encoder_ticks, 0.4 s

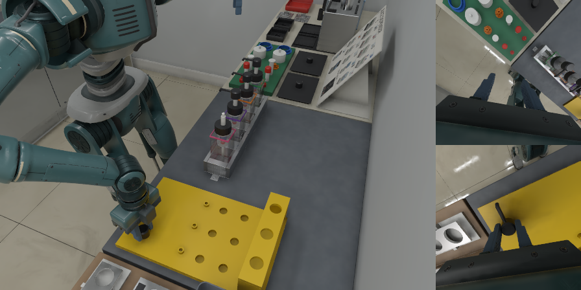R joints 78 77 -123 120 -119 54 64, 285 -351 41, 0 0 -100, 19 98 0, 29. L joints 109 109 -91 135 -83 106 -126, 239 418 316, 1 1 -100, 47 -89 0, 56. Torso joints 469. Base. Camera 629 -689 740, -28 68 -68, 92 39 0
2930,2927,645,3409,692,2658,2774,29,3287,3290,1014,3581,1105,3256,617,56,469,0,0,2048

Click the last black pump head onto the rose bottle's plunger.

2990,2871,726,3514,753,2804,2877,21,3287,3291,1014,3581,1105,3256,617,56,469,0,0,2048
